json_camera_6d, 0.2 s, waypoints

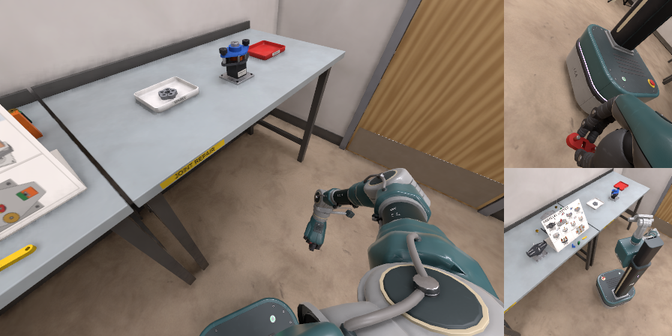R 270 326 832, -1 64 77, -33 72 -61, 13, tips 15 31 124, 24 59 125, 6 60 125, -10 43 56, -22 42 51. Base. Camera 1140, 0 -65 -76
{"arm": {"position": [0.270, 0.326, 0.832], "rotation": [0.943, 0.260, -0.210, -0.334, 0.720, -0.609], "gripper": 0.013, "thumb": [0.015, 0.031, 0.124], "index": [0.024, 0.059, 0.125], "middle": [0.006, 0.060, 0.125], "ring": [-0.010, 0.043, 0.056], "little": [-0.022, 0.042, 0.051]}, "base": [0.000, 0.000, 0.000]}

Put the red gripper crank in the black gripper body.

{"arm": {"position": [0.270, 0.312, 0.815], "rotation": [0.943, 0.260, -0.210, -0.334, 0.720, -0.609], "gripper": 0.000, "thumb": [0.017, 0.046, 0.120], "index": [0.023, 0.052, 0.123], "middle": [0.005, 0.054, 0.122], "ring": [-0.010, 0.043, 0.056], "little": [-0.021, 0.041, 0.052]}, "base": [0.000, 0.000, 0.000]}
